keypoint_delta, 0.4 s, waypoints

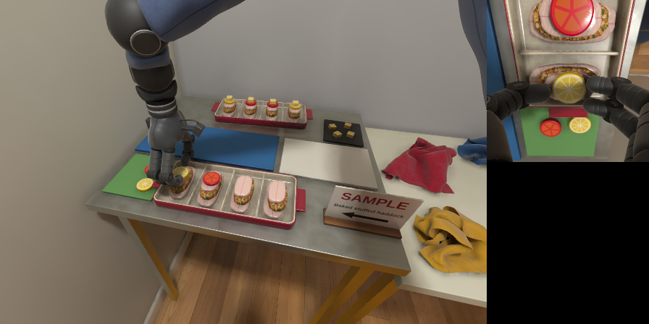R -169 413 427, 1 100 0, -26 0 -97, 42, tips 0 -33 158, 15 32 160, -15 31 160. Base. Head -2 41. Camera 475, 0 66 75, 100 0 0

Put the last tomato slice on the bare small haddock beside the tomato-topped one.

R466484519504501504494501497t500500500i500500500m500500500 B500500500
